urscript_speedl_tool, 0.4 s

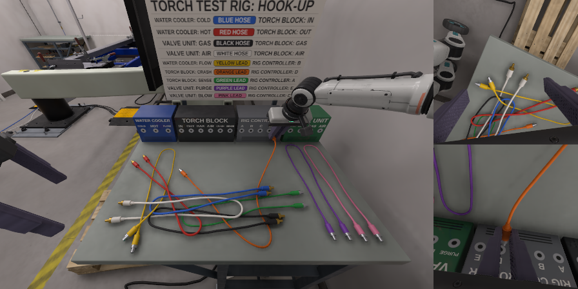R 237 400 521, -1 90 44, -100 0 -2, 13. L -339 304 176, 17 98 12, -56 0 83, 128. Base. Head -2 41. Camera 492, 0 65 76, 100 0 0

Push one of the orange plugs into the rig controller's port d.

speedl(in_tool([-0.040, -0.003, 0.050, 0.02, 0.00, 0.03]), a=5) # right
rq_move(255) # right
speedl(in_tool([0.000, 0.000, 0.000, 0.00, 0.00, 0.00]), a=5) # left
rq_move(0) # left
set_base([0.000, 0.000, 0.000])
set_head([0.00, 0.00])
